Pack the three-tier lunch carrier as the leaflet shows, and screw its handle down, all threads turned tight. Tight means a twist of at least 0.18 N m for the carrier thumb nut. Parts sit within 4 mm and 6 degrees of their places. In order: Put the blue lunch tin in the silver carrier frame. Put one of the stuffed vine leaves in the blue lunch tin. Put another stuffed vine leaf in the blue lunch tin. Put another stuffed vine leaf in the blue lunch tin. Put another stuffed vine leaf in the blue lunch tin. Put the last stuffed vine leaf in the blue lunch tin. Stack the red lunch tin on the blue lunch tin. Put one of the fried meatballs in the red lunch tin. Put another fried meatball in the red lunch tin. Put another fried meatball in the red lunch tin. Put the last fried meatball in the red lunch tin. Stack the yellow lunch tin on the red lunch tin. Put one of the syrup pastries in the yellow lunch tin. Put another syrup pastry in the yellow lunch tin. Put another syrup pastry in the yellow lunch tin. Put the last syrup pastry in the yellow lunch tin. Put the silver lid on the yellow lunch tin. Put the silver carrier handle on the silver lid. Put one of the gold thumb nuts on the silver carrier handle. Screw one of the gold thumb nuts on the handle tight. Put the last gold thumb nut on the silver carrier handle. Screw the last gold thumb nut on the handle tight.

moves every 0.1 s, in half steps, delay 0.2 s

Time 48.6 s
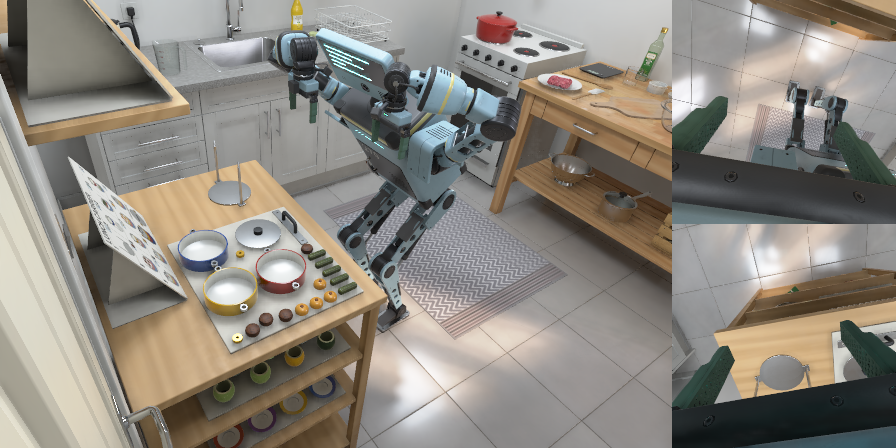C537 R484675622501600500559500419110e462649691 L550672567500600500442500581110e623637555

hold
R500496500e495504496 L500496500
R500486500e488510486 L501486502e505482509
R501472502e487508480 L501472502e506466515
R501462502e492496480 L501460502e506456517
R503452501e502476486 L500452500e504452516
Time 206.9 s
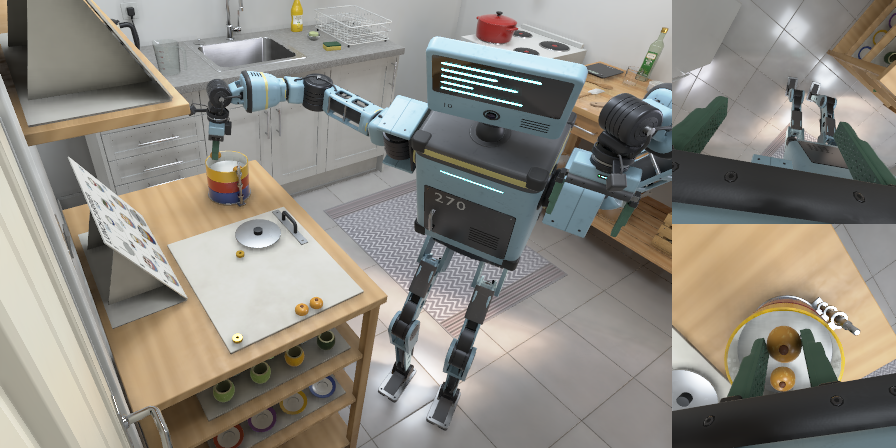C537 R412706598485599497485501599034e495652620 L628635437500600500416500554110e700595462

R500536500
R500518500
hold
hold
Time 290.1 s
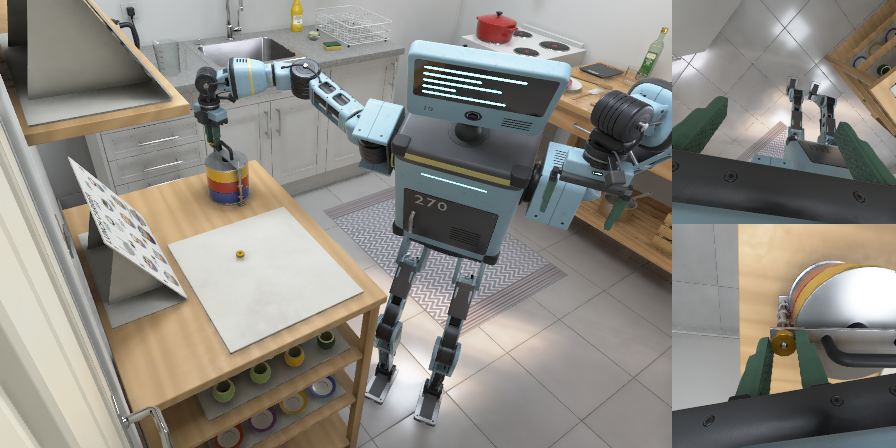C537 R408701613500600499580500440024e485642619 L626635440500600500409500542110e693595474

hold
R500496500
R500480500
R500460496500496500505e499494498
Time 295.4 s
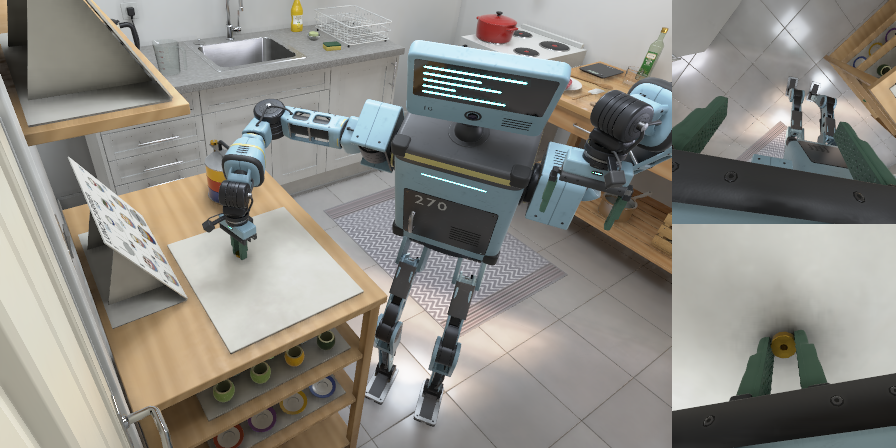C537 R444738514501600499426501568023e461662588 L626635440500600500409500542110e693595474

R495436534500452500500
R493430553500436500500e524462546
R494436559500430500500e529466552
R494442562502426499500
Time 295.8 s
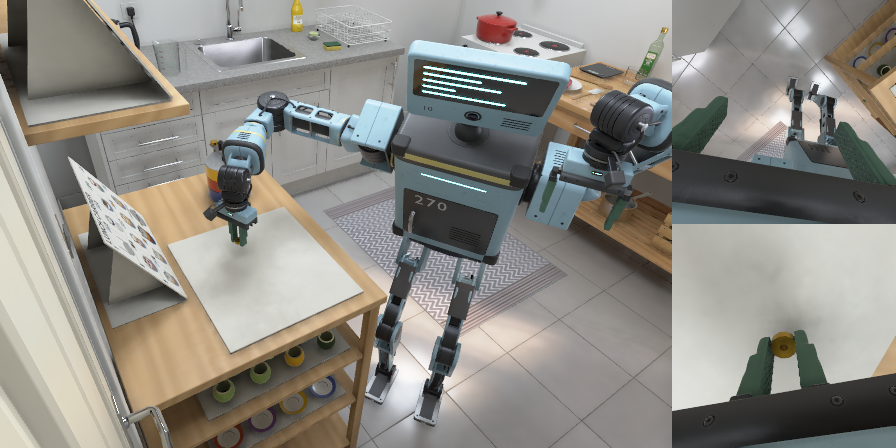C537 R443727520500600499411501546023e463658592 L626635440500600500409500542110e693595474

R493448560502426499500
R493452560500426500500
R493452560500426500500
R491454561500426500500e536480540
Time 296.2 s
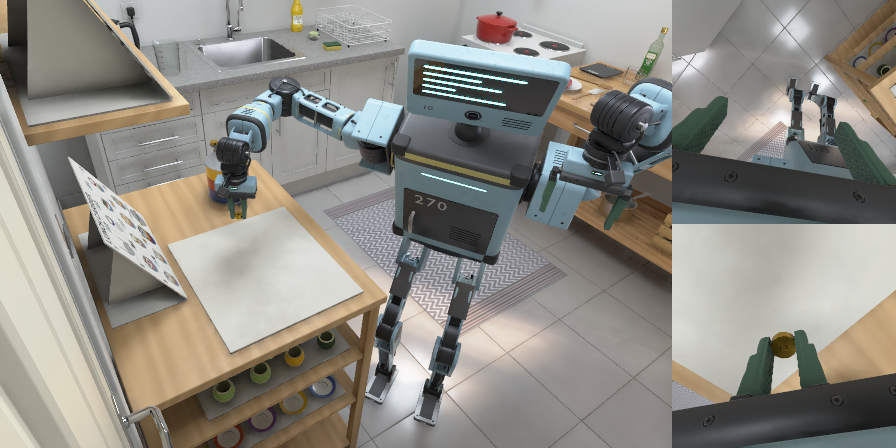C537 R442714533501600499400501493023e470650604 L626635440500600500409500542110e693595474

R491456561502426499500e535488538
R492456563502426499500e534490536
R492458563500426500500e536490535
R490460564500428500500e538490534
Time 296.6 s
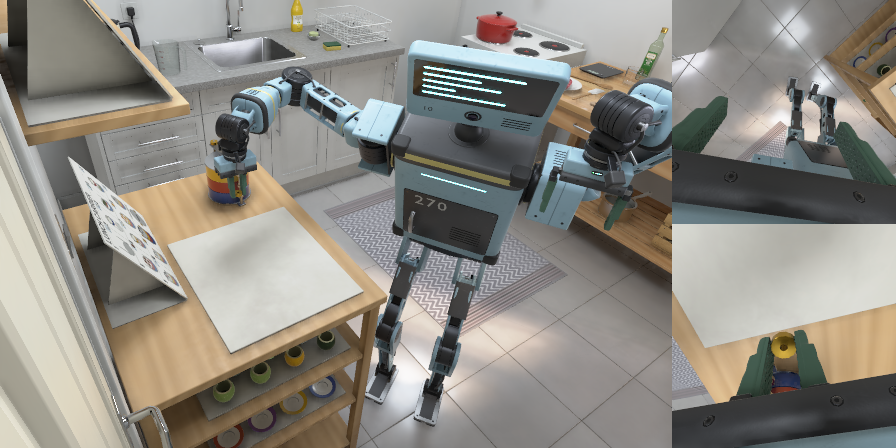C537 R440704547501600499420500440023e478645613 L626635440500600500409500542110e693595474

R491460565502428499500e536494531
R492458567500426500500e534498527
R489460571500426500500e534502527
R488464578500426500500e533504526
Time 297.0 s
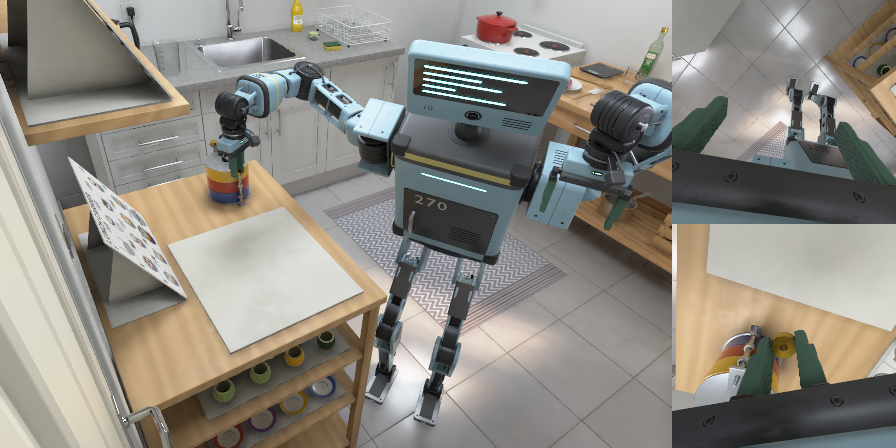C537 R437695561501600499464499407023e486643620 L626635440500600500409500542110e693595474

R488470582500428500500e532504524
R491486570503440501500e526506520
R493508544503460501500
R495518521500478500500
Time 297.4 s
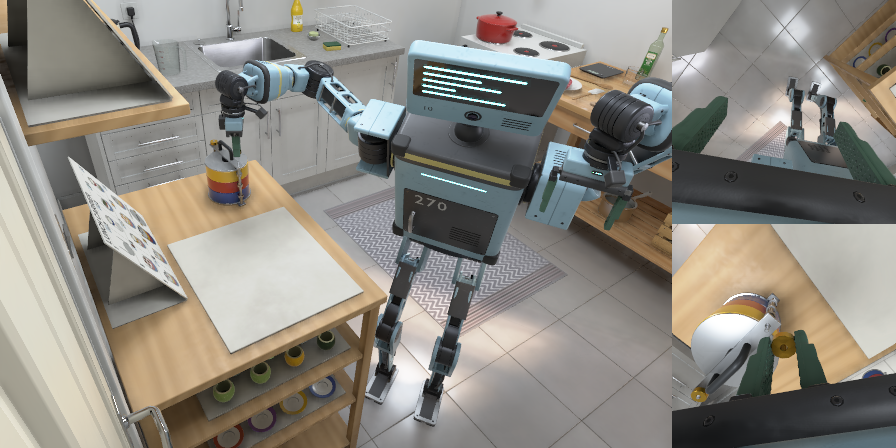C537 R435687578500600498517498402023e494644626 L626635440500600500409500542110e693595474

R498512505500490500500
hold
hold
hold
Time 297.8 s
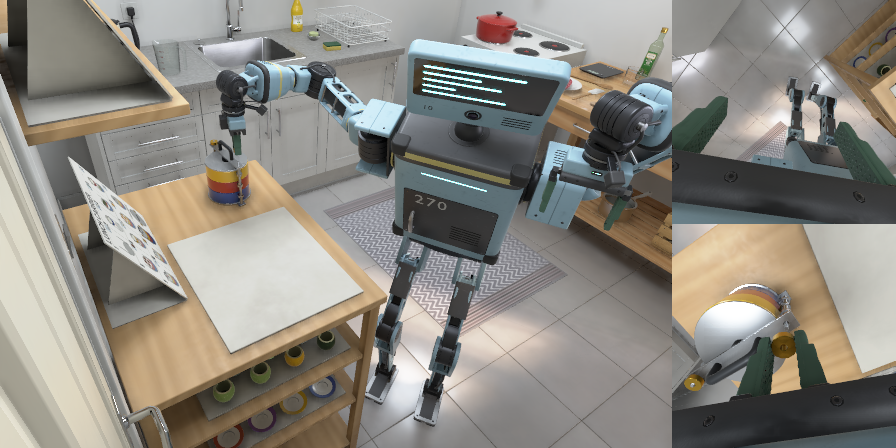C537 R434690582500600499532499405023e496646628 L626635440500600500409500542110e693595474

R501516497500504500500
R500532496500508500500
R500534496
R499526498500502500500
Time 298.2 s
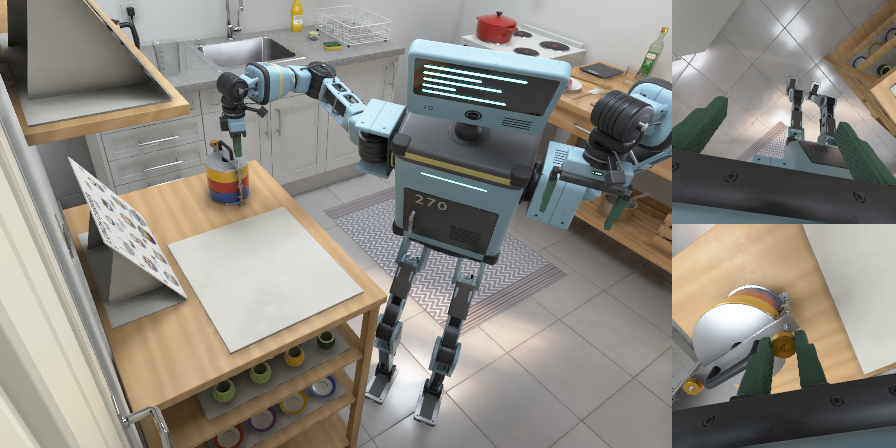C537 R434692582500600499530499405023e496646628 L626635440500600500409500542110e693595474

R500520500
R500518500
R500516500
R500514500
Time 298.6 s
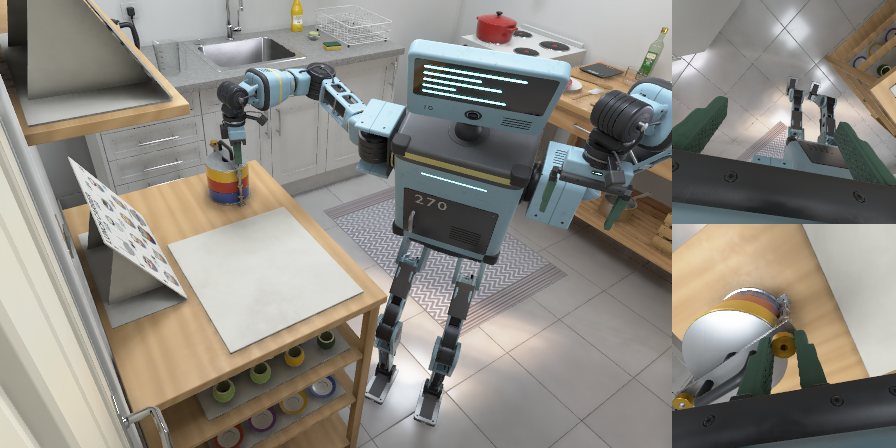C537 R434698581500600499528499404023e496647628 L626635440500600500409500542110e693595474

R500510500
hold
hold
R500502500500546500500e500500500
R500502500500594500500
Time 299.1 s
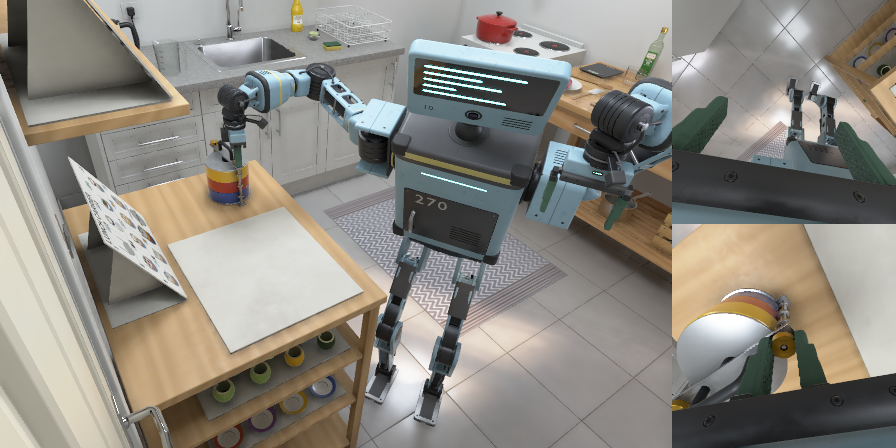C537 R434700581500600499528499404023e496647629 L626635440500600500409500542110e693595475

R500502500500608500500
R500502500500610500500e501488497
R500502500500610500500
R500502500500610500500
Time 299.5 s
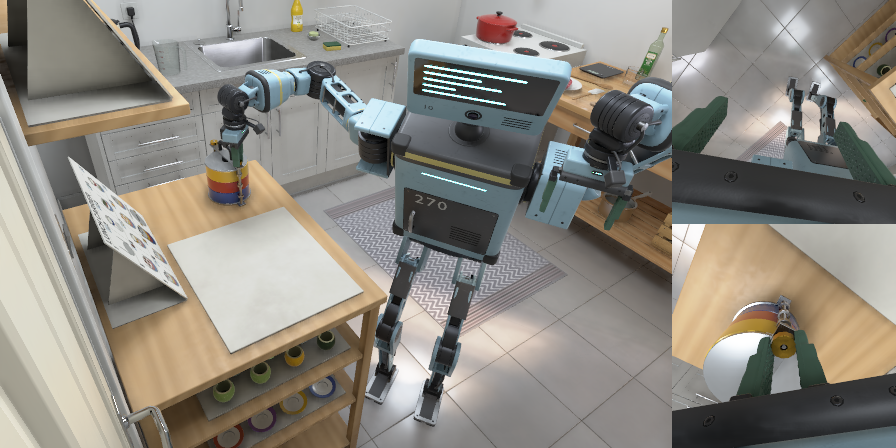C537 R434700581500600499474499403023e496645628 L626635440500600500409500542110e693595475

R500502500500610500500e500486496
R500502500500610500500
R499502498500610500500
R499502498500610500500e500482496
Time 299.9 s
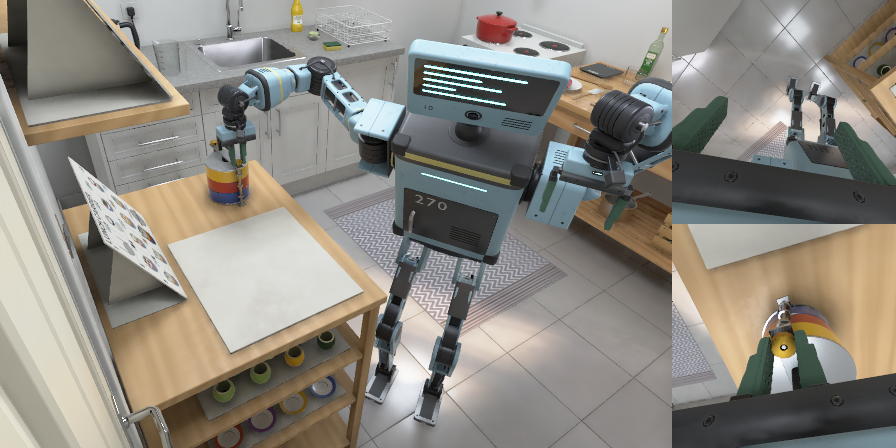C537 R434700581500600499411500455023e497642628 L626635440500600500409500542110e693595474

R499502498500608500500
R499502498500608500500
R499500498500610500500e504482494
R497500499500610500500
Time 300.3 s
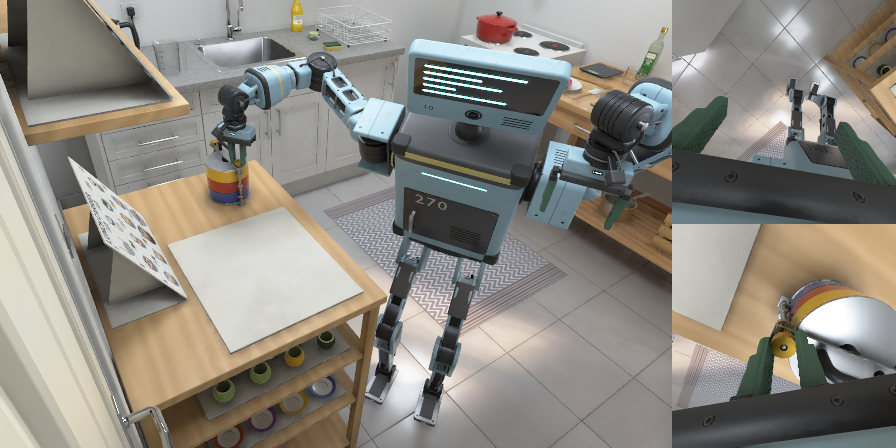C537 R434700582500600499407500536023e497637627 L626634440500600500409500542110e693595475

R497500499500608500500
R497500499500608500500e502476490
R497500499500610500500
R497500499500610500500
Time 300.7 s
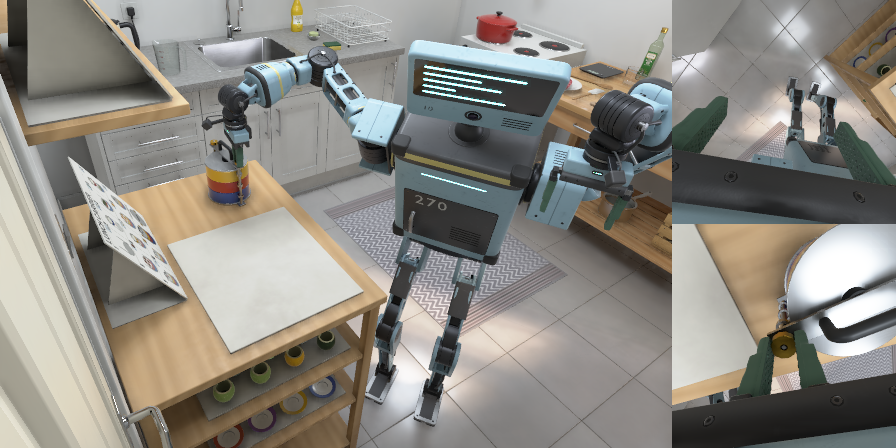C537 R434701581500600499464501593023e498632625 L626634440500600500409500542110e693595474

R497500499500608500500e501474488
R497500499500608500500
R497500499500610500500
R497500499500610500500e502470481
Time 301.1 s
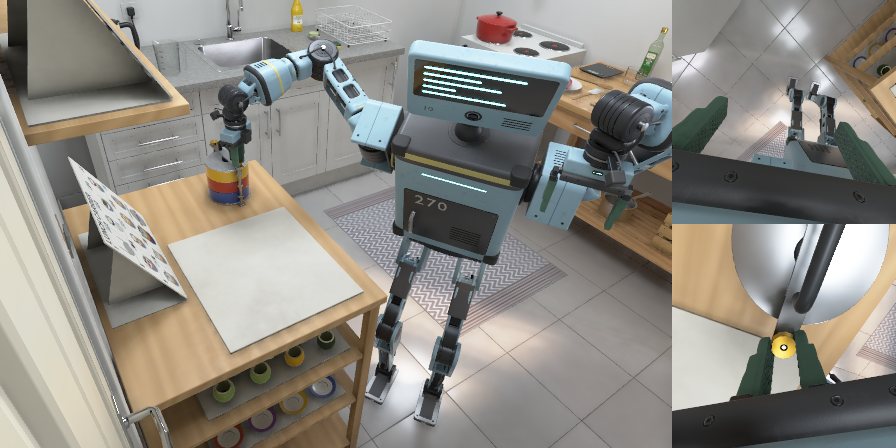C537 R434701581500600499545501589023e498626622 L626634440500600500409500542110e693595475

R497498499500608500500
R497498499500608500500
R497498499500610500500e498466474
R497498499500594500510
